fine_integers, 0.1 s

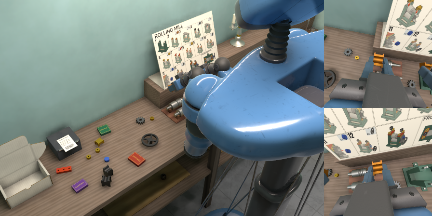R 566 -246 176, 69 0 -73, 1 -100 0, 26. L 565 -83 191, 69 0 -73, 0 -100 0, 26. Base. Camera -409 793 1224, 57 -47 -67, -63 -78 1
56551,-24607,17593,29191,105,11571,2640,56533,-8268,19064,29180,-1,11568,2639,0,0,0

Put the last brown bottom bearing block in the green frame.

56521,-24960,17542,29226,87,11605,121,56502,-8649,19078,29214,-16,11602,0,-335,-2409,-1
